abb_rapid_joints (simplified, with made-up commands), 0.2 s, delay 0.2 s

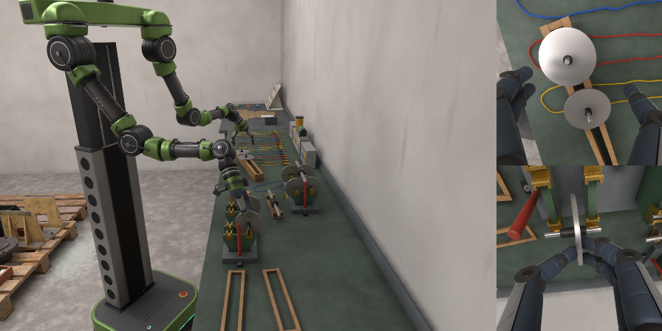R joints -15 28 64 -34 -67 -91, 715 -87 1022, 28 21 -94, -51 86 4, 0, tips 0 -9 144, 12 8 146, -12 8 146. L joints 84 18 73 37 -67 104, 196 780 981, -1 18 -98, 94 33 5, 112, tips 0 65 145, 12 -64 146, -12 -64 147. Torso joints 829. Base. Camera 1254 -1023 1600, -46 82 -35, 87 49 -2
T_ROB_R: MoveAbsJ [-15.2,28.0,64.4,-34.3,-67.2,-90.9], v10, fine, tool0;
T_ROB_R: g_MoveTo 0.0;
T_ROB_R: Set_thumb [0.0,-8.5,144.2];
T_ROB_R: Set_index [11.5,8.2,146.4];
T_ROB_R: Set_middle [-11.5,8.1,145.9];
T_ROB_L: MoveAbsJ [84.3,18.4,73.2,37.5,-67.2,104.5], v10, fine, tool0;
T_ROB_L: g_MoveTo 111.8;
T_ROB_L: Set_thumb [0.0,65.2,145.2];
T_ROB_L: Set_index [11.5,-63.8,146.4];
T_ROB_L: Set_middle [-11.5,-63.6,146.8];
Set_torso [829.5];
Set_base [0.0,0.0,0.0];

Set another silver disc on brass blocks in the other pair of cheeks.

T_ROB_R: MoveAbsJ [-15.1,28.0,64.7,-34.2,-67.3,-91.2], v10, fine, tool0;
T_ROB_R: g_MoveTo 0.3;
T_ROB_R: Set_thumb [0.0,16.5,130.1];
T_ROB_R: Set_index [11.5,-13.8,134.4];
T_ROB_R: Set_middle [-11.5,-12.8,134.9];
T_ROB_L: MoveAbsJ [87.0,26.2,61.9,35.8,-67.9,115.1], v300, fine, tool0;
T_ROB_L: g_MoveTo 111.9;
T_ROB_L: Set_thumb [0.0,64.4,145.2];
T_ROB_L: Set_index [11.5,-64.0,146.4];
T_ROB_L: Set_middle [-11.5,-63.7,146.8];
